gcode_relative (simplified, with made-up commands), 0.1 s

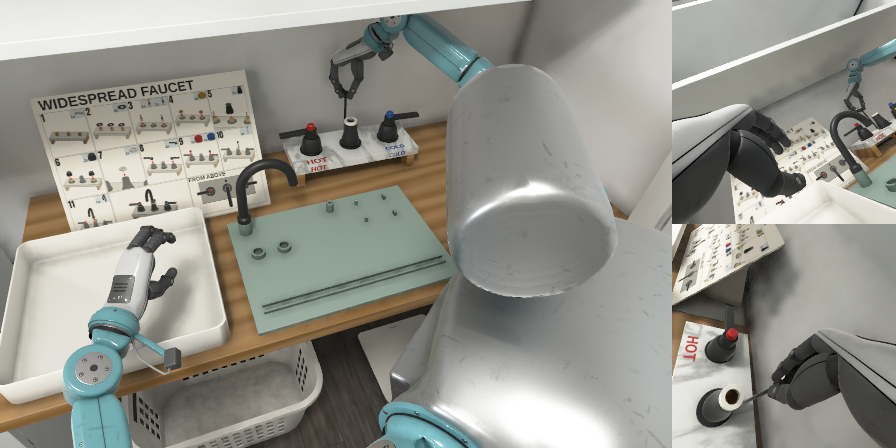R 636 -481 180, 2 0 -100, 97 24 2, 4, tips 16 36 124, 21 55 125, 4 56 126. L 588 109 148, 35 -78 -52, -37 39 -84, 40, tips 15 -19 124, 21 -75 125, 4 -74 125. Base. Camera 81 375 709, 40 -60 -69, -82 -57 2

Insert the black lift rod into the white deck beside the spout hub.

T1 G91 G1 X0.6 Y-0.7 Z-2.0 A0.0 B0.0 C0.0 S0.0
T2 G91 G1 X0.0 Y0.0 Z0.0 A0.0 B0.0 C0.0 S40.4
